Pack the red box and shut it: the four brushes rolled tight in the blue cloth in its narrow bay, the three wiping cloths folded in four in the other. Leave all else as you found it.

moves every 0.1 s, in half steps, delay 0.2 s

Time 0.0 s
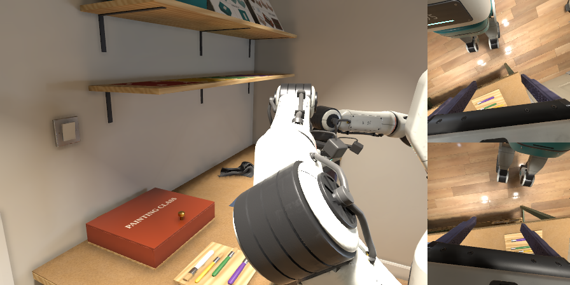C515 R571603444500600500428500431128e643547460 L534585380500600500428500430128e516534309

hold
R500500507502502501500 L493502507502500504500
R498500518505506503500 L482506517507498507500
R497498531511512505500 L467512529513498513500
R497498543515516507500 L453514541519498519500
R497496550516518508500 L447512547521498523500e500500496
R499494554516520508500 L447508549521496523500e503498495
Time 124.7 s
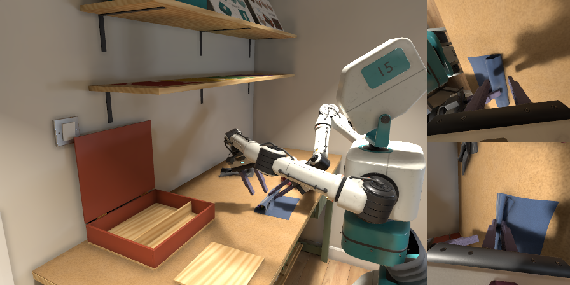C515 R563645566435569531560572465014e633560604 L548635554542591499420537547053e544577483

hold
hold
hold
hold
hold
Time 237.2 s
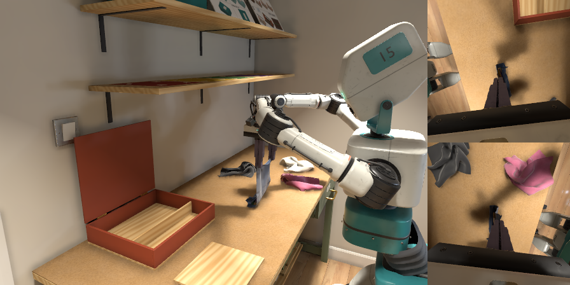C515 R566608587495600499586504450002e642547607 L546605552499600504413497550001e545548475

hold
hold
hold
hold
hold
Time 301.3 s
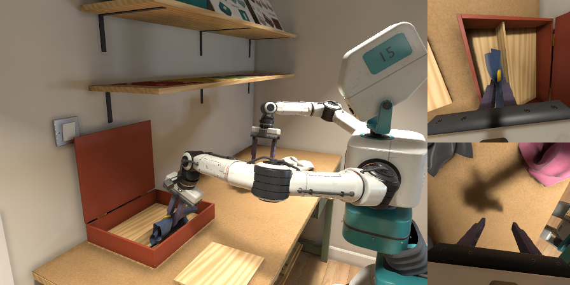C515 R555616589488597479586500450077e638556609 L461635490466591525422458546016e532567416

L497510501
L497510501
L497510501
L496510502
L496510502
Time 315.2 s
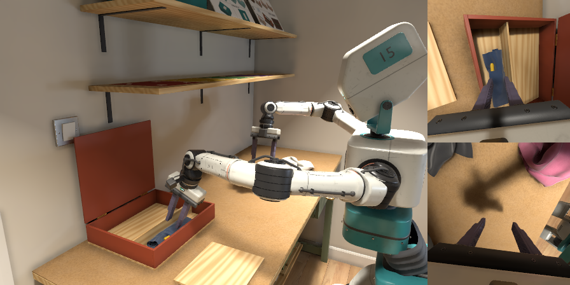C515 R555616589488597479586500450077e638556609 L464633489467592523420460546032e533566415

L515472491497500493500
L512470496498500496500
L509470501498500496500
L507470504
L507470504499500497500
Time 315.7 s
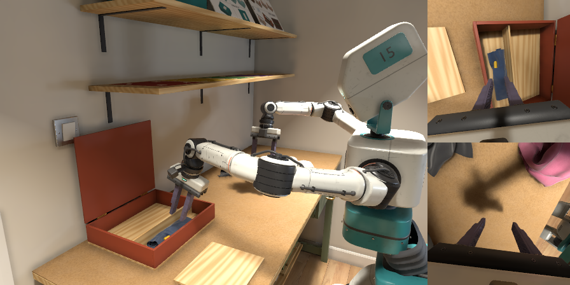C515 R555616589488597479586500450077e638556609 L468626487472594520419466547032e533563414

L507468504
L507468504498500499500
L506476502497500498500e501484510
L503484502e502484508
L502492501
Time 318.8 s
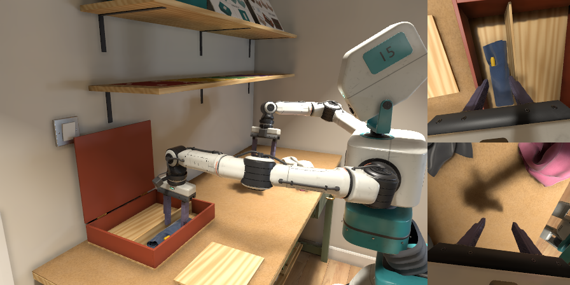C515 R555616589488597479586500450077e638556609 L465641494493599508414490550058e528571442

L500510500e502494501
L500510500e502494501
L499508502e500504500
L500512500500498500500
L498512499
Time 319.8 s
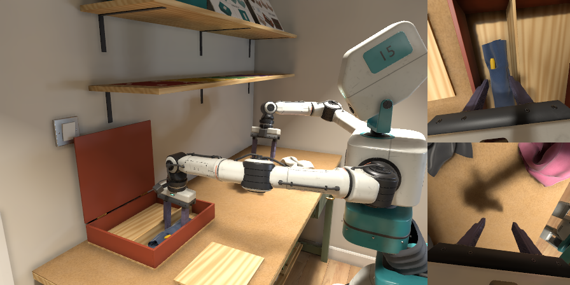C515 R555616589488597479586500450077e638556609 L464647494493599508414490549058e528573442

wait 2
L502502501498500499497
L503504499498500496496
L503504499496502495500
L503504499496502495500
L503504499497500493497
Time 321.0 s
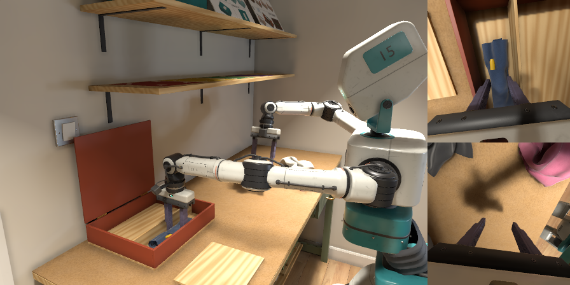C515 R555616589488597479586500450077e638556609 L465648494498600505414496550048e529575449

L500500500500500500497
hold
L500500500500500500497
hold
L500502500500500500497
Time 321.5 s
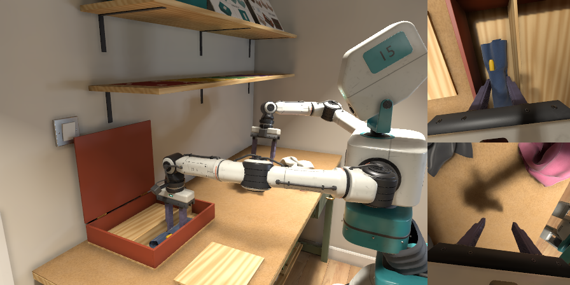C515 R555616589488597479586500450077e638556609 L465648494498600505414496550042e529575449

hold
L500500500500500500497
hold
hold
L500500500500500500497
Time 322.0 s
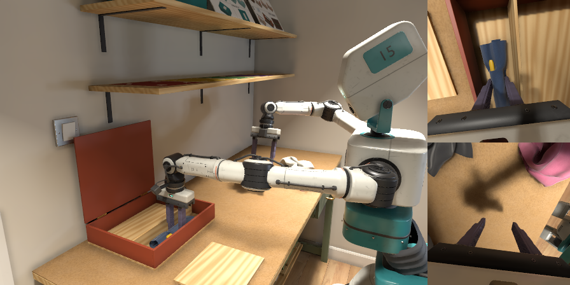C515 R555616589488597479586500450077e638556609 L465648494498600505414496550034e529575448

hold
L500502500498500499497
hold
L500502500500500500500
hold
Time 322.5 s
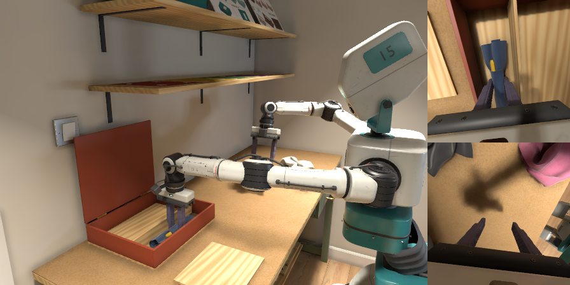C515 R555616589488597479586500450077e638556609 L465648494498600505414496551029e529575449

L500502500500500500497
L500502500500500500496
hold
hold
hold
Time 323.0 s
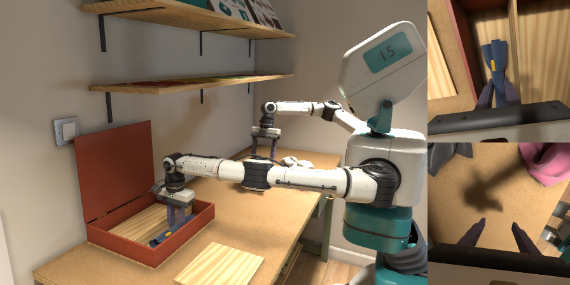C515 R555616589488597479586500450077e638556609 L465648494498600505414496551027e529575449

hold
hold
hold
hold
hold
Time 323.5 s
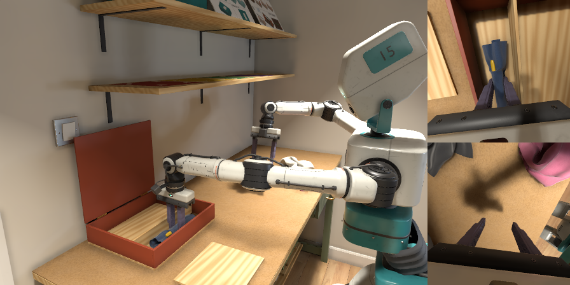C515 R555616589488597479586500450077e638556609 L465648494498600505414496551026e529575449

hold
hold
hold
hold
hold
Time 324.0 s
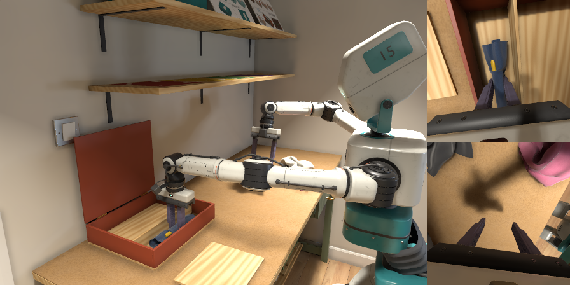C515 R555616589488597479586500450077e638556609 L465648494498600505414496551026e529575449

hold
hold
hold
hold
hold
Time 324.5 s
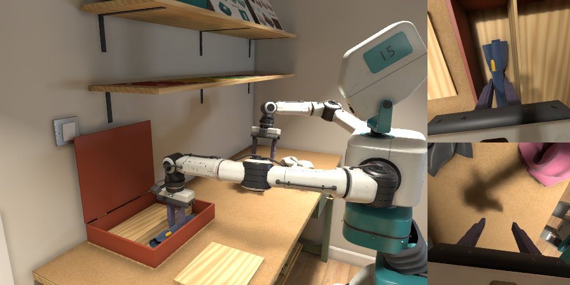C515 R555616589488597479586500450077e638556609 L465648494498600505414496551026e529575449

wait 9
L498496499
L498492499
L498484499502498501497
L501478498501498503496
L501476498501500503508
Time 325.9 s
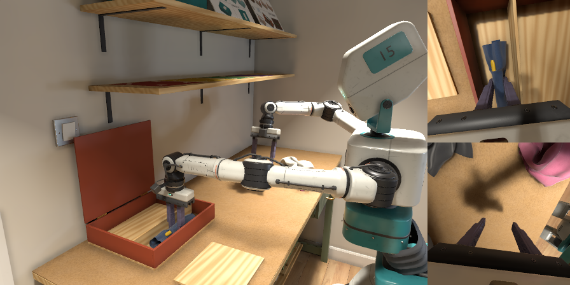C515 R555616589488597479586500450077e638556609 L465647494498600505414496550026e529575449

L501478498502500501500
L501476498503500502497
L503476499502500504500
L503478499502500504500
L501478498502500504500
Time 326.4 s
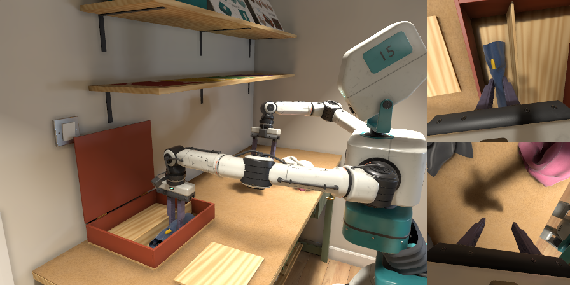C515 R555616589488597479586500450077e638556609 L465640493496600507414493550024e528571444

L501484498501500503497
L500490500
L500496500500500500497
hold
L500500500502500501497
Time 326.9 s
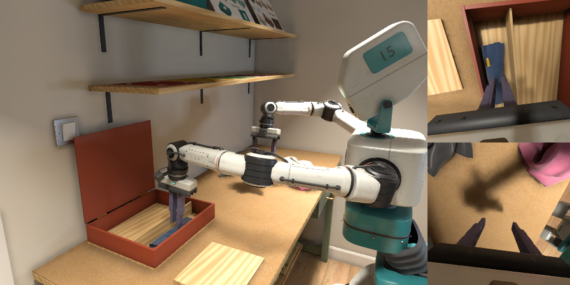C515 R555616589488597479586500450077e638556609 L466636493493599508414490550013e529569440

hold
L500500500500500500497
Le501494506
L502502501500500500497
L500500500500500500500
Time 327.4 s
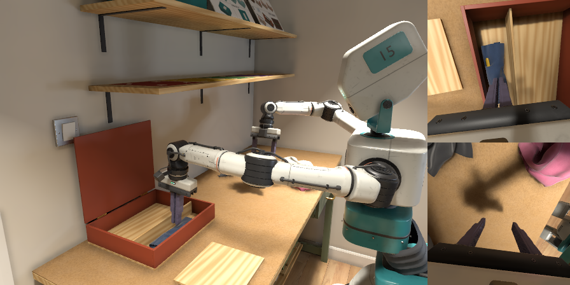C515 R555616589488597479586500450077e638556609 L466636493493599508414490550004e529569440

hold
hold
L501500503497500498518
R500500500 L502502504493500496536
L502502504492500495500
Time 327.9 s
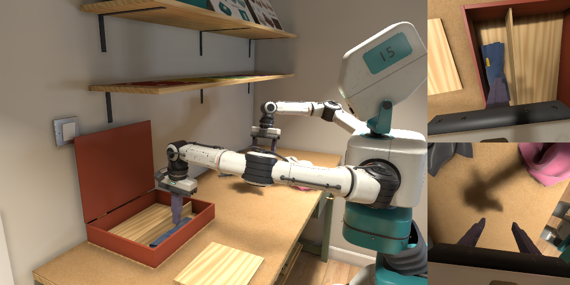C515 R555616589488597479586500450077e638556609 L466636493493599508414490550000e529568440

L502504504492500495540
L501506503494500494519
L501510503494500494509
L500512500495500492500
L502512501495500492500
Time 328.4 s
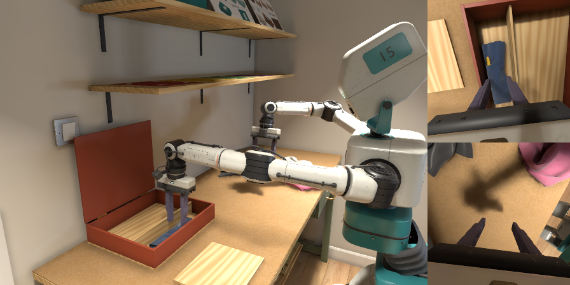C515 R555616589488597479586500450077e638556609 L466637494498600501413498550055e529570450

hold
hold
L498500499
hold
hold
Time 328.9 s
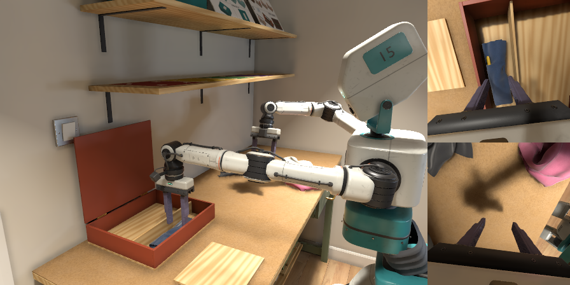C515 R555616589488597479587500450077e638556609 L466639494502600499413503550055e531574460

hold
L500502500
L500504500
L500508500
L500510500
L500510500
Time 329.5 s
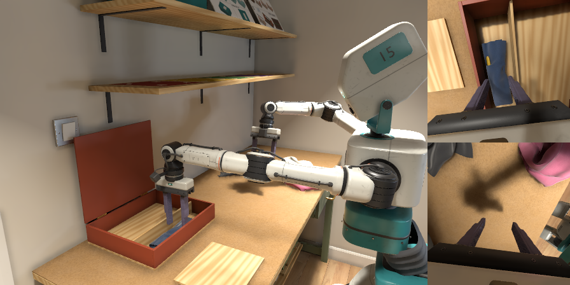C515 R555616589488597479586500450077e638556609 L466639494502600499413503550055e531574460

L498510499
L498510499
L500512500
L502510501
L501510498
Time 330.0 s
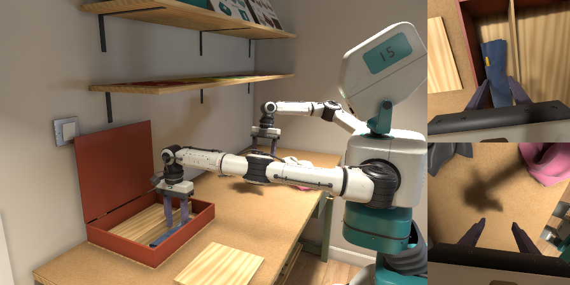C515 R555616589488597479586500450077e638556609 L466642494502600499413503550055e531575460

L498510499
L500510500
L501512503
L498512499
L500510500500502500500
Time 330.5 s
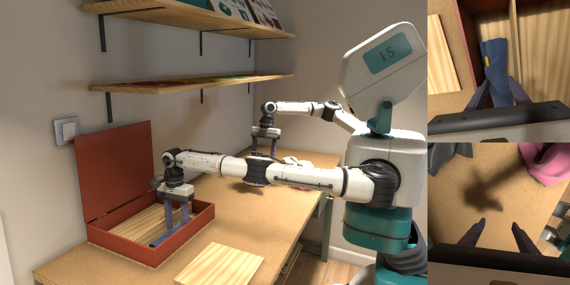C515 R555616589488597479586500450077e638556609 L466645494502600499413503550055e531576459

L500510500
L500508500
L500506500
hold
hold
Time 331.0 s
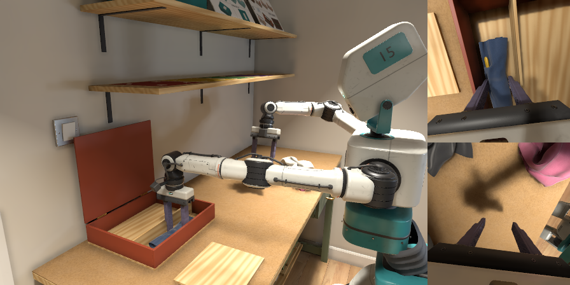C515 R555616589488597479586500450077e638556609 L466648494502600499414503551055e531578459

hold
hold
hold
hold
hold
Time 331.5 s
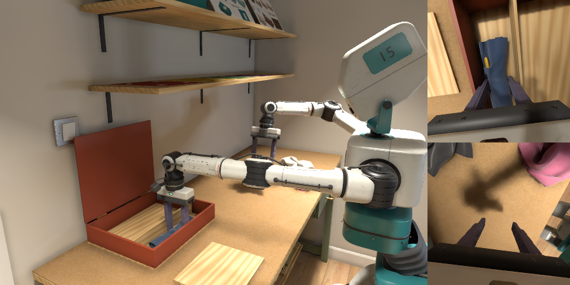C515 R555616589488597479586500450077e638556609 L466648494502600499414503551055e531578459

hold
hold
hold
hold
hold
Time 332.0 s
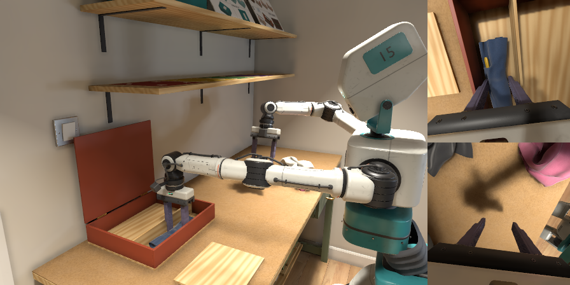C515 R555616589488597479586500450077e638556609 L466648494502600499414503551055e531578459

hold
hold
hold
hold
hold
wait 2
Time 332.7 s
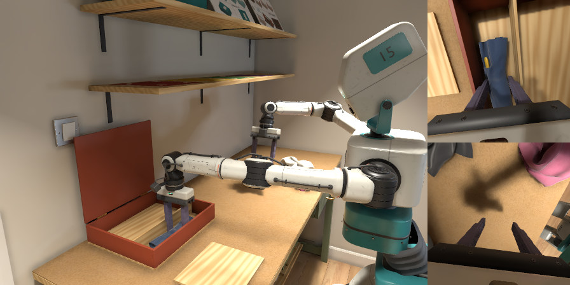C515 R555616589488597479586500450077e638556609 L466648494502600499414503551055e531578459

hold
hold
hold
hold
hold
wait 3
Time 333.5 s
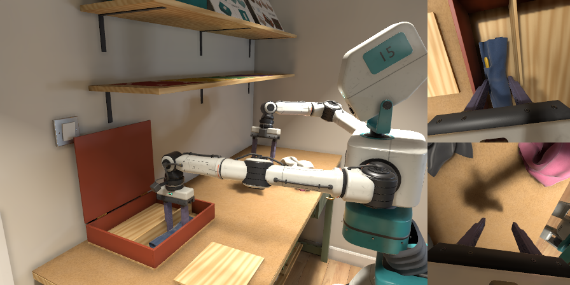C515 R555616589488597479586500450077e638556609 L466648494502600499414503551055e531578459

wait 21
L500500500500500500496
hold
L500500500500500500496
hold
L499500502500500500496
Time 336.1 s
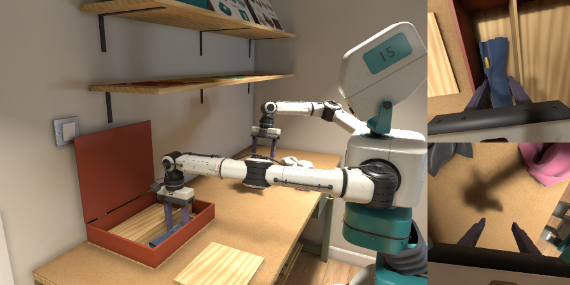C515 R555616589488597479586500450077e638556609 L466648494502600499414503551055e531578459

hold
L500502500
hold
hold
hold
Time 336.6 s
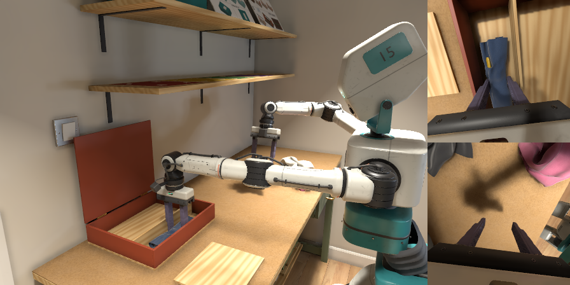C515 R555616589488597479586500450077e638556609 L466648494502600499414503551048e531578460

hold
hold
hold
hold
hold
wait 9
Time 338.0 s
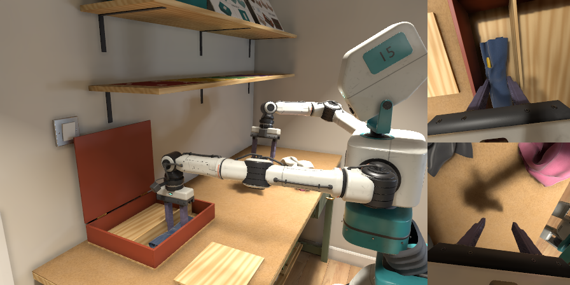C515 R555616589488597479586500450077e638556609 L466648494502600499414503551048e531578459

hold
hold
hold
hold
hold
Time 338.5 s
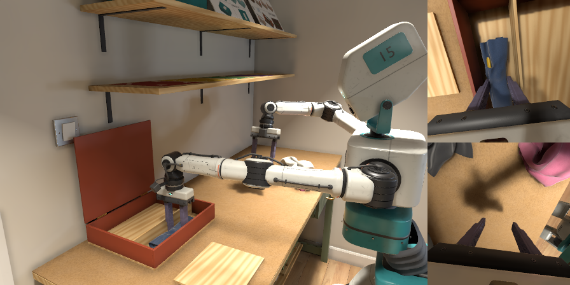C515 R555616589488597479586500450077e638556609 L466648494502600499414503551048e531578459

hold
hold
hold
hold
hold
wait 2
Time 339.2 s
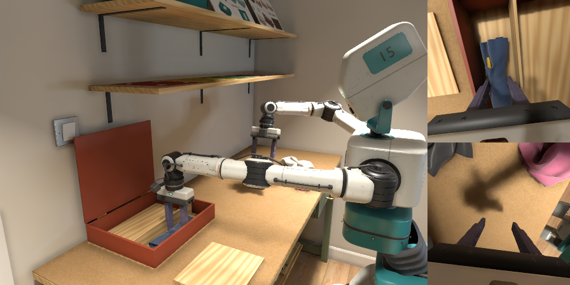C515 R555616589488597479586500450077e638556609 L466648494502600499414503551048e531578459

hold
hold
hold
hold
hold
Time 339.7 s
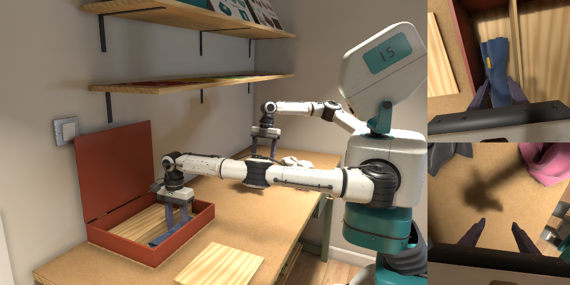C515 R555616589488597479586500450077e638556609 L466648494502600499414503551048e531578459

hold
hold
hold
hold
hold
hold
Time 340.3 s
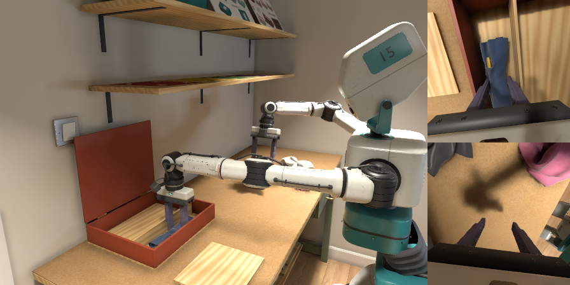C515 R555616589488597479586500450077e638556609 L466648494502600499414503551048e531578459

hold
hold
hold
L500500500500500500496
hold
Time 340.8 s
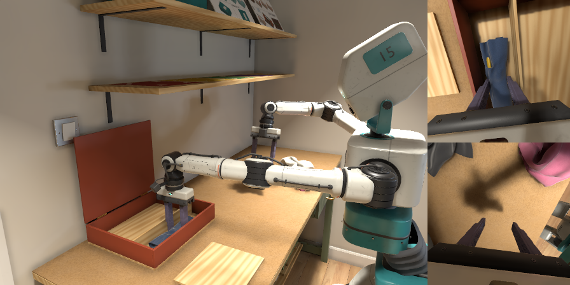C515 R555616589488597479586500450077e638556609 L466648494502600499414503551048e531578459

L500500500500500500496
hold
hold
L500500500500500500496
hold
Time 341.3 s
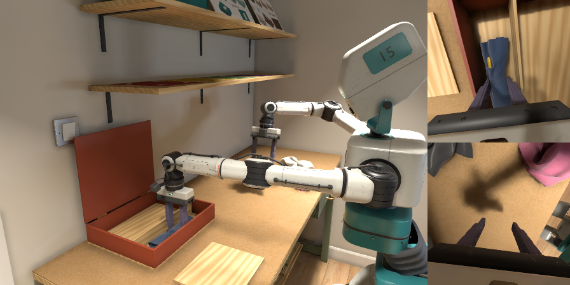C515 R555616589488597479586500450077e638556609 L466648494502600499414503551044e531578459

hold
hold
hold
L500502500500500500496
hold
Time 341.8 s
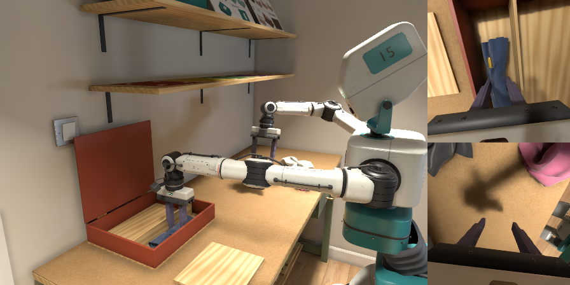C515 R555616589488597479586500450077e638556609 L466648494502600499414503551040e531578459

L500502500500500500497
hold
L500502500500500500496
hold
hold
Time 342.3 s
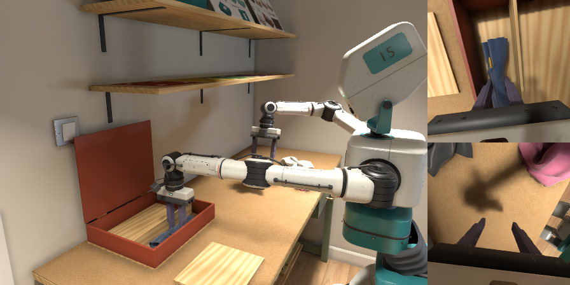C515 R555616589488597479586500450077e638556609 L466648494502600499414503551031e531578459

L499502502500500500496
L500502500500500500496
L500502500500500500496
hold
L500504500500500500496
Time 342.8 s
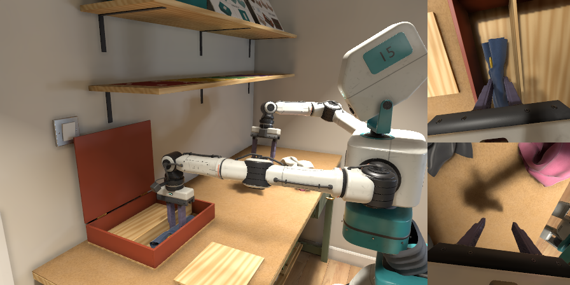C515 R555616589488597479586500450077e638556609 L466648494502600499414503551028e531578459

hold
L500504500500500500496
L500506500500500500505
L500506500
hold
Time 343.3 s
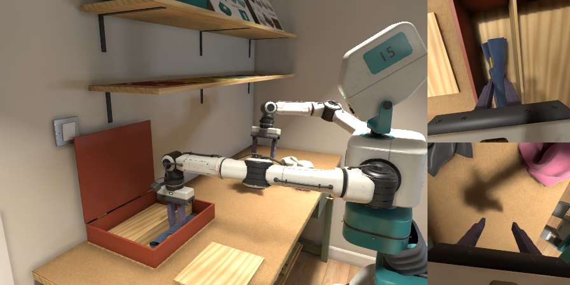C515 R555616589488597479586500450077e638556609 L466648494502600499414502550027e531578459

hold
hold
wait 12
L500502500
L500500500
L500494500502500501500
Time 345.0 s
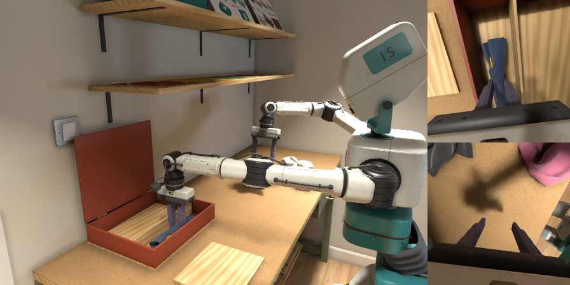C515 R555616589488597479586500450077e638556609 L466648494502600499414502550027e531578458

L503488499
L501486498502500501500
L500486500503500502505
L500484500503498502505
L503484499501500503500
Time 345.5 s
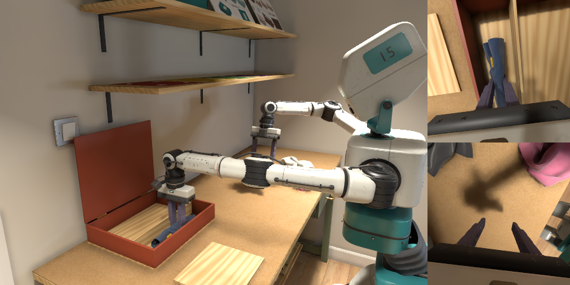C515 R555616589488597479586500450077e638556609 L466646494501600500414501551023e530576455

L503484499501500503500
L500484500502500504500
L500484500503500502505
L501486498502500501500e501484491
L501488498501500503500
